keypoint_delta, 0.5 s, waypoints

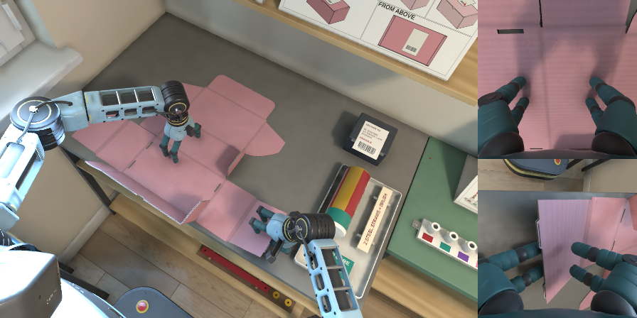R 118 920 282, -37 90 24, -76 -44 48, 33, tips 19 -25 110, 19 25 109, -19 25 109, -19 -25 109. L -126 925 554, 0 100 0, 57 0 82, 93, tips 19 55 131, 19 -54 131, -19 -54 131, -19 55 131. Base. Camera 940, 5 88 48, 100 -5 0

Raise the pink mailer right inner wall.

R445446537504501496510508493t500499500i500500500m500500500r500500500 L500510500501501503497501495t499500501i500500501m500501501r500500501 B500500500
